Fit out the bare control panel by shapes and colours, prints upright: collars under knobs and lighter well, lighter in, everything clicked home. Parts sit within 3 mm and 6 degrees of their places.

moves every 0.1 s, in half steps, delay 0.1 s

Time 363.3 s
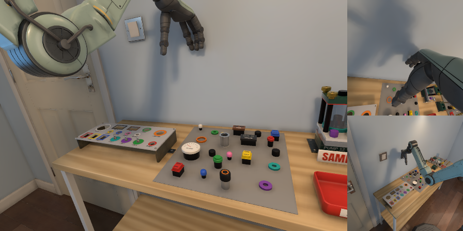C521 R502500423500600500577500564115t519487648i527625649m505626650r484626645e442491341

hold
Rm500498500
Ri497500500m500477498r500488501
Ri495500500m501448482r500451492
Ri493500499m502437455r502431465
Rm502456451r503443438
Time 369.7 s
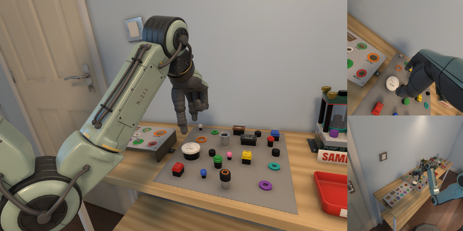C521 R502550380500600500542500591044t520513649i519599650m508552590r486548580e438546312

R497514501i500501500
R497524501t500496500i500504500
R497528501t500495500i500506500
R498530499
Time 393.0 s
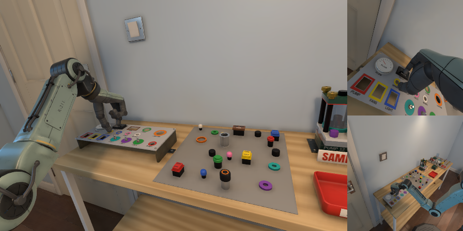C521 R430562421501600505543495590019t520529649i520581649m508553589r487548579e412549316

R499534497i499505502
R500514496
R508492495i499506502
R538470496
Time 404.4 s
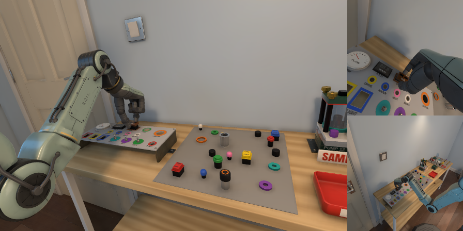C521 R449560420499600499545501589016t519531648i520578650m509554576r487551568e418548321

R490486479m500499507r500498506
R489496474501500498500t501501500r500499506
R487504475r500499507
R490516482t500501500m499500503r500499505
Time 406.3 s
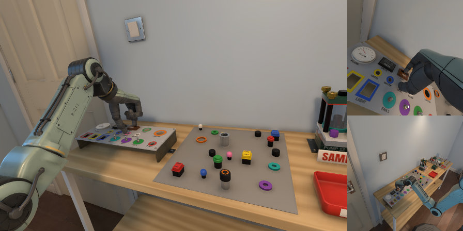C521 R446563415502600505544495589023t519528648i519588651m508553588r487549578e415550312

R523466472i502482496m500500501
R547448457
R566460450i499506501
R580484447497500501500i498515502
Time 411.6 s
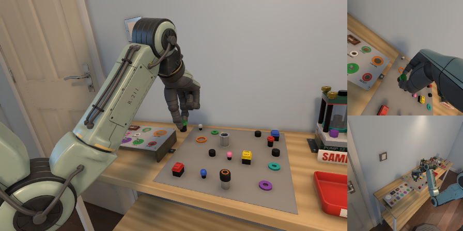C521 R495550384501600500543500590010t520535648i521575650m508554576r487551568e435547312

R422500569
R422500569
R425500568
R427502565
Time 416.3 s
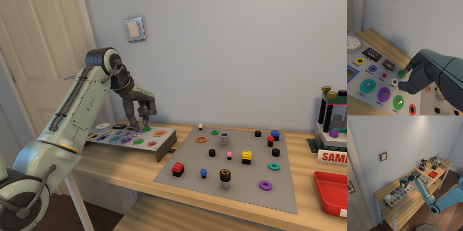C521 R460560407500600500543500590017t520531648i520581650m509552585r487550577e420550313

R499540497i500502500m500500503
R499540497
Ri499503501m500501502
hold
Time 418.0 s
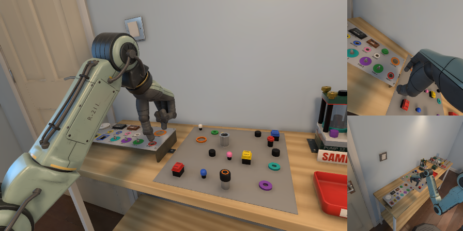C521 R479554377499600501546499589033t520520648i520593650m508552590r487548580e421551303

R547530428498504499500
R534544448
R521550471
R509544487
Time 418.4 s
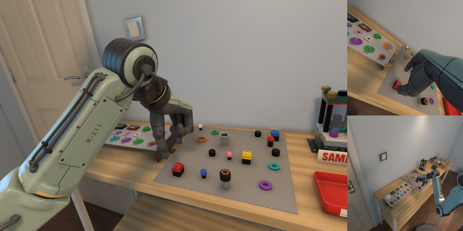C521 R489560362499600501548499588033t520520648i520592650m508552590r487548580e418552297

R503532495
R501518498
hold
hold
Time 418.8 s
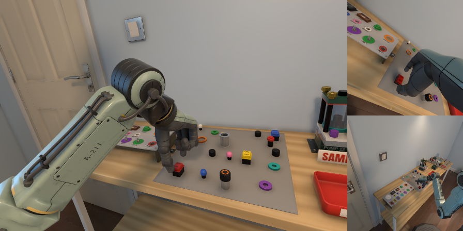C521 R491567360499600501548500588033t520520648i520592650m508552590r487548580e414552295

hold
hold
R499512502t500502500i500496500
R499524502t500504500i500495500
R499526502i500495500
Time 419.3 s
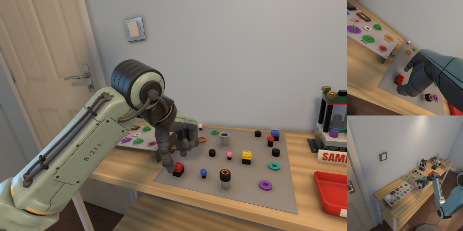C521 R490568360500600500548500588032t520520648i520591650m508552590r487548580e414552295

R500522500t500504500i500494500
R500512500t500504500i500494500
Ri500494500
Rt500504500i501494500
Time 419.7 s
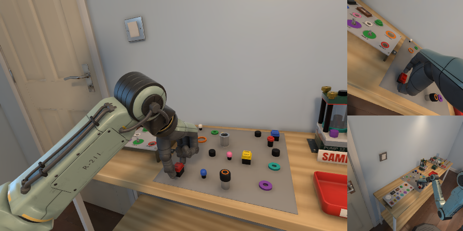C521 R490573360500600500548500588024t520525649i520584650m508552589r487548580e412552294

Rt500504500i501494500
Rt500504500i501494500
Rt500504500i501494500
Ri500496499
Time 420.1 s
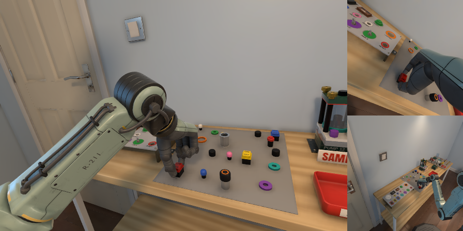C521 R490573360500600501548500588017t520529649i521578651m508552590r487548580e412552294

Rt501509498i501491497m500500497r500500497
Rt501515496i502486495m500499496r500500496
Rt501515496i502486495m500500496
Rt501516496i502485495m500500496r500500497
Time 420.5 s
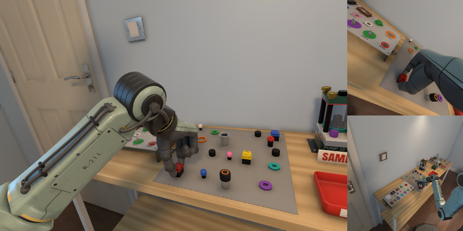C521 R490573360500600501548500588015t520530649i521576650m508552587r487548577e412552294

Ri502485496m500500496r500500497
R500496500m500500496r500500497
R500478500m500500496r500501497
R499456502m500500496r500501497
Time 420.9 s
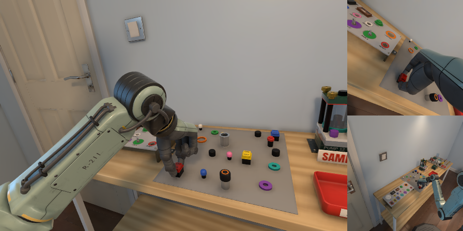C521 R490573360500600500548500588014t520530648i521576650m508552582r487548573e412552294

R487430508
R472418518m500501497r500501497
R448430533
R426450548
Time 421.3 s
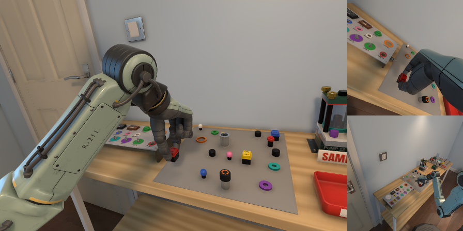C521 R487559362500600501548499588015t519530648i521576650m508553578r487550570e417552297

R414474556499498502500m500501499r500502499
R410490558
R411498557500498500500
R414498556500498500500
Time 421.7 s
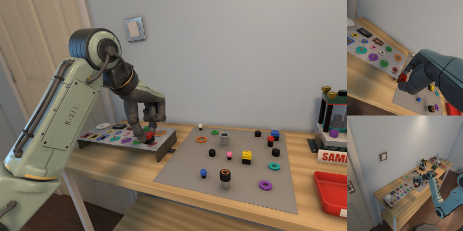C521 R470552374500600500547500588015t519530648i521576650m508554576r487552568e415552299

R414500556501496503500
R414500556
R412500555502496501500
R411500557
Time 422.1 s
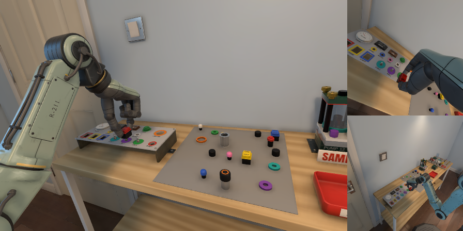C521 R450552386500600499546501589015t519530648i521576650m508554576r487552568e413552300

R410500558
R410500558501496503500
R410500558
R410500558502498501500
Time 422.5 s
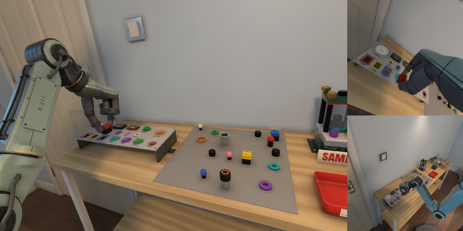C521 R430552399500600500544500590015t519530648i521576650m508554576r487552568e412551306

R411500557502498501500
R415502554
R430514545502498501500
R449530531
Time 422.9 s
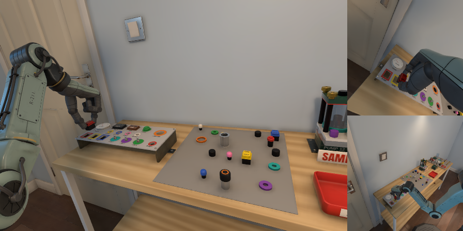C521 R411552412500600500543500590015t519530648i521576650m508554576r487552568e407549317

R473536516
R492532505
R500520500
hold
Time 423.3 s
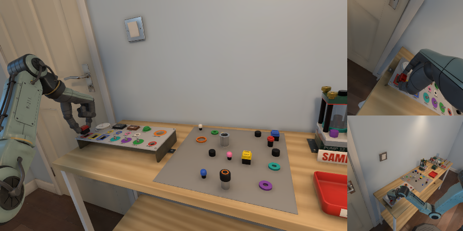C521 R403559417500600500543500590015t519530648i521576650m508554576r487552568e406549317

hold
hold
hold
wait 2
R502502504496502502500
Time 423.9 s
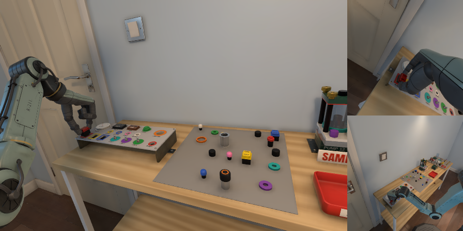C521 R403560416500600500543500591015t519530648i521576650m508554576r487552568e406549316

R503502507493504503500
R501502506
R502504501
R501504498
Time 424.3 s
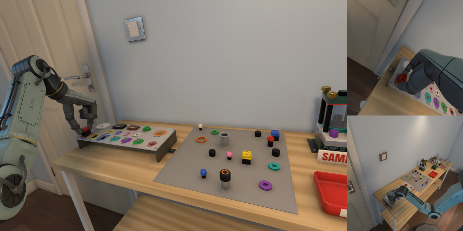C521 R404560417499600497544503590015t519530648i521576650m508554576r487552568e406549318

R501504498
R500506500
R500506500
R500504500
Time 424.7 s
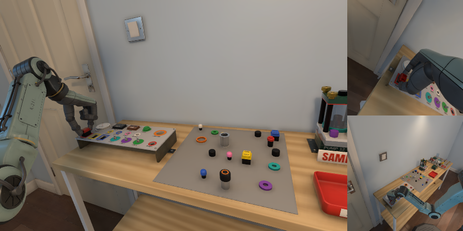C521 R404561417499600498544503590015t519530648i521576650m508554576r487552568e406549318

hold
hold
hold
hold
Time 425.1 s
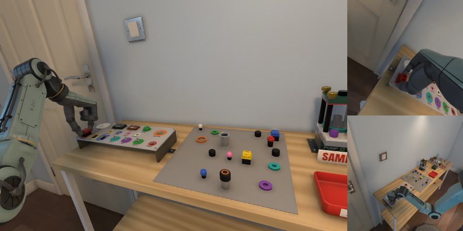C521 R404562417499600497544503590015t519530648i521576650m508554576r487552568e406549317

R500504500498500499500
R500508500
R500506500498500499500
hold
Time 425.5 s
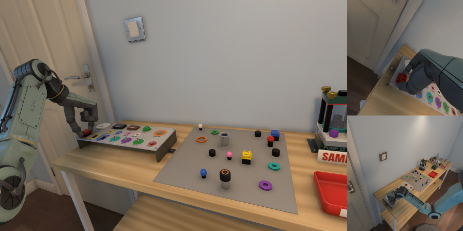C521 R404563417499600497544504590015t519530648i521576650m508554576r487552568e406549317

hold
Rt502512498i502489497
R500498500t501504499i501496499
Rt500499500i500501500
hold
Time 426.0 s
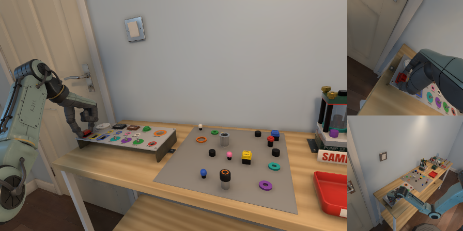C521 R404563417499600496544504590016t520530649i521576650m508554576r487552568e406549318

hold
R500498500t500499500i500501500
Rt500497500i500503500
R500496500t500495500i499507500m500499504r500498503
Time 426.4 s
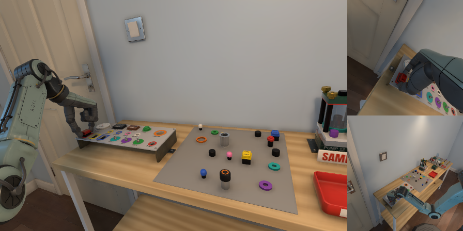C521 R404563417499600496544504590019t520528649i521578650m508554576r487552568e406549318

R498488499t500497500m500499507r500497507
R498478496t499500500m500500507r500497508
R495476490t500502500m500500507r500499507
R491480480503500499500t500503500m499499506r500500505
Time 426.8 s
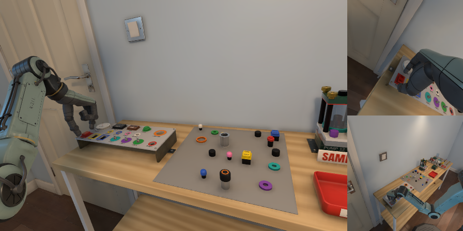C521 R404560417499600496544504590025t519525649i520585650m508553582r487549574e406549319

R487490472r500500503
R486500470504500500500m500500503
R490510475
R492520483503500499500
